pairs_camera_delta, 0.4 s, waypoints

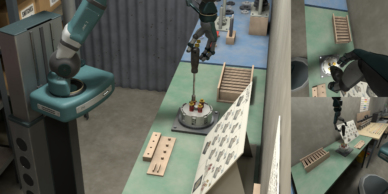R 191 -165 1758, -52 83 17, 73 33 60, 61, tips 15 9 124, 24 85 125, 7 85 125. Base. Camera 1041, -2 -86 -50

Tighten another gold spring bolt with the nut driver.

position x=-1 y=-3 z=-1 rotation rx=-0.4 ry=-18.9 rz=-11.0 grip=-8 thumb thumb_x=+0 thumb_y=+3 thumb_z=+0 index index_x=+0 index_y=-4 index_z=+0 middle middle_x=+0 middle_y=-4 middle_z=-1 | base forward=+0 left=+0 turn_left=+0.0
